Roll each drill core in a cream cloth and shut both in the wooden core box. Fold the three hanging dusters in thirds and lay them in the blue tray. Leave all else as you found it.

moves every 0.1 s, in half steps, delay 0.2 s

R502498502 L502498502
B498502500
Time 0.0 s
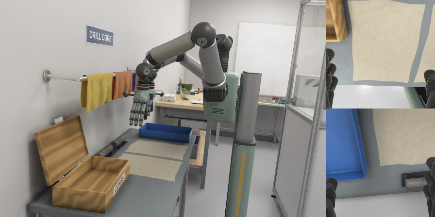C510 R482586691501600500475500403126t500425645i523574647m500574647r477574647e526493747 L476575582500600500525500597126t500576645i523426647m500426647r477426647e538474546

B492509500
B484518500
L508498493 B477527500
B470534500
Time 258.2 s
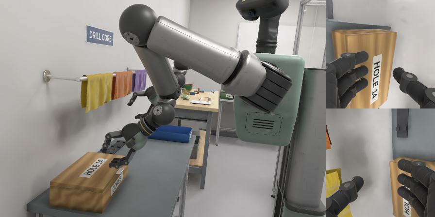C510 R470562567426565516563576486050t500465645i523533647m500533647r477533647e557490617 L456584477428568511433427510036t500527645i523474647m500474647r477474647e480482429

hold
B496498500
B486494500
B474489500
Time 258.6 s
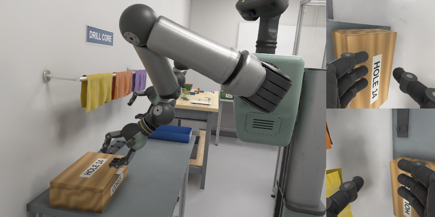C510 R470562567426565516563576486050t500465645i523533647m500533647r477533647e557489617 L456584477428568511433427510036t500527645i523474647m500474647r477474647e480482429

B463484500
B453480500
B447478500
B444476500
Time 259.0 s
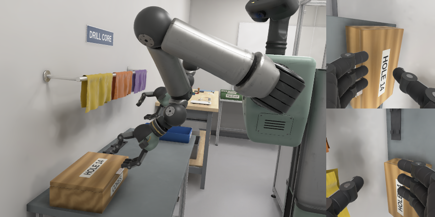C510 R483562569426565516564576487050t500465645i523533647m500533647r477533647e568489619 L469585479428568511432427510036t500527645i523474647m500474647r477474647e491481431

B443476500
B446477500
B452480499
B459483500
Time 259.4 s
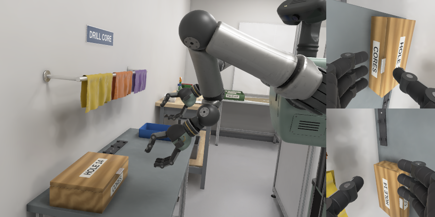C510 R510562573426565516563576486050t500465645i523533647m500533647r477533647e594489623 L497584484428568511433427510036t500527645i523474647m500474647r477474647e517482434

B469487500
B481491500
B493497500
hold
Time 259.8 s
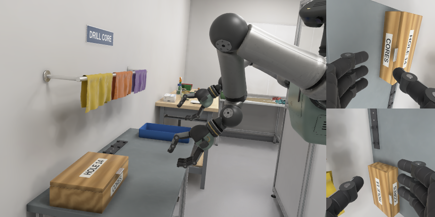C510 R528561576425565516563576486050t500465645i523533647m500533647r477533647e613490626 L515584487427568511433427510036t500527645i523474647m500474647r477474647e536482437

hold
hold
hold
hold
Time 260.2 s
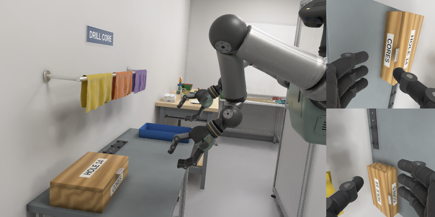C510 R527562576426565516564576487050t500465645i523533647m500533647r477533647e615489626 L513585486428568511432427510036t500527645i523474647m500474647r477474647e538482437

hold
hold
hold
hold
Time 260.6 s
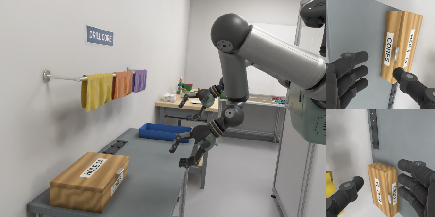C510 R529561576425565516563576486050t500465645i523533647m500533647r477533647e615489626 L515584487428568511433427510036t500527645i523474647m500474647r477474647e538482438

R475504488502498506500t500502500i500497500m500497500r500498500 L476490505502504506500t500498500i500503500m500502500r500502500
R449512479501496512500t500505500i500494500m500494500r500495500 L449480513503506512500i500502500
R435516474501494512500t500505500 L433480514505508514500t500491498i500505499m500505499r500505499
R431516474503494512500t500505500i500494500m500494500r500495500 L433482516505508514500t500498500i500502500m500502500r500502500e490538433
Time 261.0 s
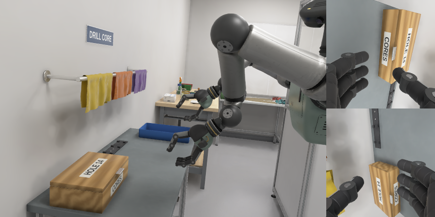C510 R524563575424562516561578487048t500466645i523532647m500532647r477532647e614490626 L511583488426566513435425511034t500527645i523475647m500475647r477475647e538482436

R431516474503494514500t500505500i500494500m500494500r500495500 L433478516505508516500t500493498i500504499m500504499r500504499e489556423
R431516474503494516500t500505500r500495500 L431476516505510516500t500502501i500499500m500500501r500499500e496544430
R431516474501494516500t500504499i500498499m500498499r500498499 L431476516505510518500i500499500r500499500e504526440
R431516474501494516500t500513496i500493498m500493498r500494498 L431474520505510518500e505526448
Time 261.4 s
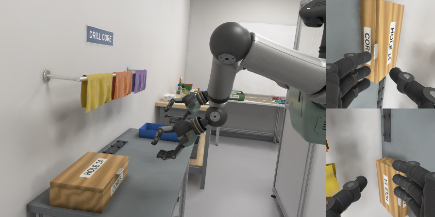C510 R509567570417555514554584491035t500471645i523525647m500525647r477526647e605495623 L495579492420557519444418512026t500522644i523478646m500478646r477478646e536489423

R431516476503494516500t500501500i500499500m500499500r500499500e459518475 L431474520505510518500e505524456
R431514478503492516500t500507498i500496499m500496499r500497500 L431476520505510518500e504522466
R441508480503494522500t500497502i500502501m500503501r500501501 L443482520507508524500e499526484
R455504487502498530500t500497501e469528478 L459490519510504529500e494520508
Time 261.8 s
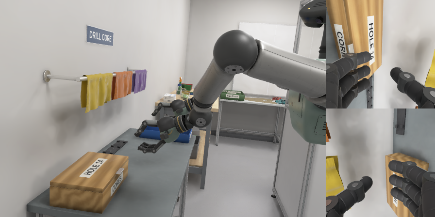C510 R493571565411545511544589495024t500478644i523521646m500521646r477522646e596500618 L479574496415546526456411513029t500524645i523477646m500477647r477477646e537494412

R464500494502500534500e467532476 L469492520512502531500e488506539
R468498498504500532500e462532470 L473494522512502533500e484498565
R472496500504498530500i500501500e458530463 L477494521510502531500e485506575
R472498498502498530500e458534459 L477496519508502527500e485540555
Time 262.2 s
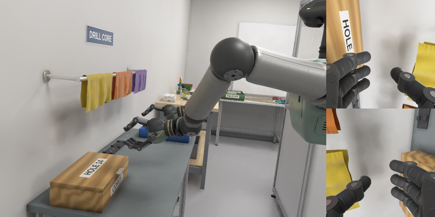C510 R482571562404525511525597497029t500476645i523522647m500523647r477522646e589505613 L469572500408526530475403508029t500524645i523477646m500477647r477477646e536498413

R472496498502500530500e459544455 L477496519510502527500e484578537
R470496494504500530500e461558453 L475498514510500529500e486596537
R468496494504500532500e465568452 L475498514510500531500e493598548
R470496496504500532500e473578452 L475498518512500531500e499590554
